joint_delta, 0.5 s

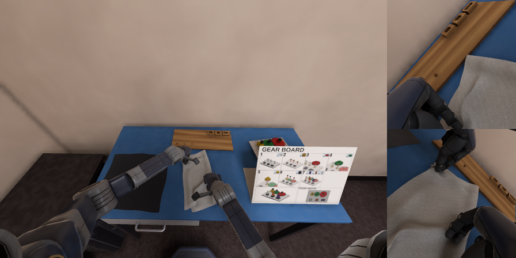R joints -25 -6 2 90 -12 -47 19, 427 -77 864, 3 0 -100, 99 17 3, 44, tips 15 17 124, 24 76 125, 7 77 125, -10 40 66, -22 39 60. L joints 18 43 -79 55 24 -39 34, 585 42 868, 1 0 -100, -95 33 0, 0, tips 17 -31 124, 18 -42 122, 6 -45 63, -10 -43 56, -22 -42 51. Torso joints 755. Base. Head 0 46. Camera 115 0 1618, 70 0 -72, 0 -100 0

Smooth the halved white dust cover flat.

R505507505466508522491500t500500500i500500500r500500500l500500500 L497502501495504502498501t500483494i503514493m500500500r500500500l501501501 B500500500
